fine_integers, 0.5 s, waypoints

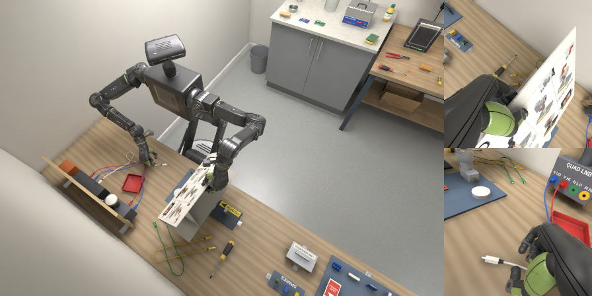R 351 28 39, -21 37 -91, 89 46 -2, 12, tips 18 27 106, 17 66 107, 6 43 74, -10 40 66, -22 39 60. L 414 502 404, 22 -66 -72, -49 -71 50, 0, tips 22 -46 121, 23 -59 124, 6 -52 122, -10 -43 56, -22 -42 51. Base. Camera 693 840 1364, -41 -33 -85, -56 83 -5
35134,2785,3919,-14300,-23468,-2960,1229,1752,2729,10585,1744,6597,10716,645,4317,7440,-976,4031,6560,-2155,3913,5961,41360,50231,40431,23745,-5327,5135,0,2168,-4564,12068,2256,-5884,12404,609,-5187,12181,-1011,-4330,5606,-2201,-4189,5108,0,0,0

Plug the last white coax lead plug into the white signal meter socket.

34078,5322,1727,-12747,-24241,-2565,1282,1755,2684,10566,1727,6656,10733,643,4322,7458,-1009,4041,6568,-2092,3913,5958,41323,50235,40495,23704,-5306,5140,0,1824,-8610,8726,1889,-3297,11012,402,-3433,10997,-1009,-4385,5644,-2137,-4109,5180,-3,-3,-1
